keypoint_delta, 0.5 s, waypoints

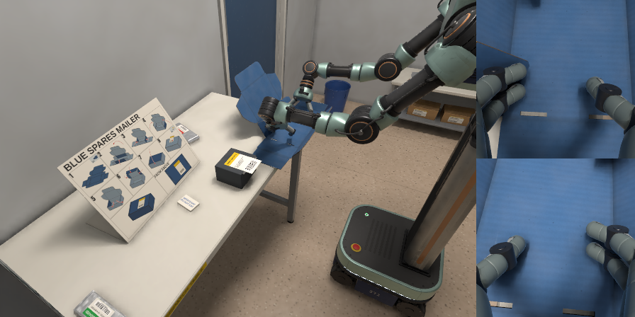R 228 727 1134, -33 74 -58, -91 -10 40, 60, tips 0 -39 145, 12 37 147, -12 38 147. L 150 711 1018, 29 79 54, 85 5 -53, 59, tips 0 39 146, 12 -36 146, -12 -38 147. Base. Camera 750, -4 64 76, 100 6 0

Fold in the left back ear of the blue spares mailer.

R501508500494502504503501500t500502500m500500500 L500488461490515479483514484t500499500i500498501m500500500
